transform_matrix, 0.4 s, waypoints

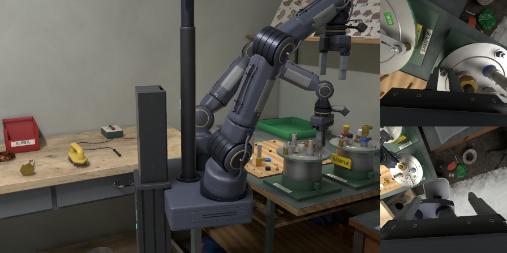R 413 -162 495, 0 0 -100, 0 -100 0, 110. L 541 97 174, 1 -1 -100, -81 -59 0, 21. Base. Camera -293 -1360 655, 19 95 -25, 98 -20 -1
right matrix: 1.000 -0.001 -0.002 0.413 -0.001 -1.000 -0.001 -0.162 -0.002 0.001 -1.000 0.495; gripper: 0.110
left matrix: 0.586 -0.810 0.008 0.541 -0.810 -0.586 -0.005 0.097 0.009 -0.003 -1.000 0.174; gripper: 0.021
base: 0.000 0.000 0.000

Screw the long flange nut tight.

right matrix: 1.000 -0.001 -0.001 0.413 -0.001 -1.000 -0.001 -0.162 -0.001 0.001 -1.000 0.495
left matrix: 1.000 0.013 0.007 0.541 0.013 -1.000 0.003 0.098 0.007 -0.002 -1.000 0.175
